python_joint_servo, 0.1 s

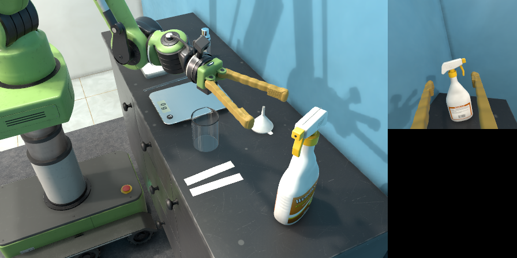R joints 50 31 154 -71 18 -107, 499 -664 235, 38 -92 -10, -92 -38 0, 96. Torso joints 185. Camera 183 -1108 658, 26 70 -66, 92 -39 -5
arm.servo_j([0.880, 0.537, 2.687, -1.243, 0.311, -1.871])
arm.gripper.move(0.096)
torso.move(0.185)

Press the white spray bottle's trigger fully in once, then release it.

arm.servo_j([0.881, 0.537, 2.687, -1.242, 0.310, -1.872])
